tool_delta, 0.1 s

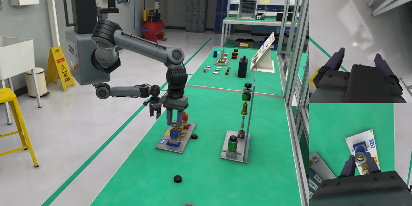R 89 555 1104, 0 100 0, -89 0 45, 35. L 7 903 1883, 0 100 0, 46 0 -89, 94. Base. Camera 1468, 0 39 92, 100 0 0

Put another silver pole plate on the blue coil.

R499500501500500500490 L500500500
